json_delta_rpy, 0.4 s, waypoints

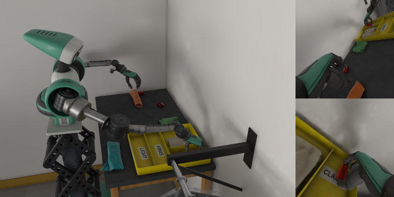R 681 -292 48, 4 0 -100, 100 1 4, 51, tips 16 12 125, 21 79 125, 4 78 126, -13 71 122, -28 74 109. L 445 356 184, 21 -14 -97, -80 54 -26, 34, tips 15 -22 124, 21 -71 125, 4 -72 125, -13 -72 122, -28 -74 109. Base. Camera 190 -1494 1069, 17 87 -47, 98 -20 -3

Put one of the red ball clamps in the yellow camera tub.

{"right": {"position": {"x": -0.3, "y": 0.8, "z": -12.7}, "rotation": {"roll": 0.0, "pitch": -0.1, "yaw": 0.0}, "grip": 0.38, "thumb": {"thumb_x": 0.9, "thumb_y": 15.3, "thumb_z": -1.4}, "index": {"index_x": 0.3, "index_y": -9.2, "index_z": -1.0}, "middle": {"middle_x": -0.5, "middle_y": -6.0, "middle_z": -1.4}, "ring": {"ring_x": 0.0, "ring_y": -0.1, "ring_z": 0.0}, "little": {"little_x": 0.1, "little_y": 0.3, "little_z": 0.0}}, "left": {"position": {"x": -0.1, "y": 0.0, "z": 0.0}, "thumb": {"thumb_x": -0.4, "thumb_y": 0.9, "thumb_z": 0.7}, "index": {"index_x": 0.1, "index_y": -0.1, "index_z": 0.6}, "middle": {"middle_x": 0.0, "middle_y": 0.2, "middle_z": -0.1}, "ring": {"ring_x": -0.2, "ring_y": 0.6, "ring_z": 0.3}, "little": {"little_x": -0.2, "little_y": 0.7, "little_z": 0.1}}, "base": {"forward": 0.1, "left": 0.0, "turn_left": 0.0}}
